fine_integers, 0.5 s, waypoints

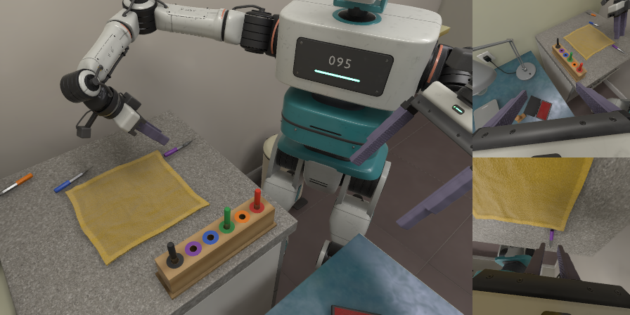R 313 -402 948, -53 22 -82, -38 -92 1, 32. L 409 152 1124, 42 -45 -79, -74 -68 0, 128. Base. Camera 834 121 1517, -65 -35 -68, -48 88 0
31291,-40174,94764,-28357,5678,9025,3170,40934,15234,112434,25176,-11061,8634,12800,0,0,0

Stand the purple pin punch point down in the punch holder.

29707,-39360,88728,-28627,4822,8988,3169,40935,15243,112437,25196,-11041,8626,12800,-2,-2,2
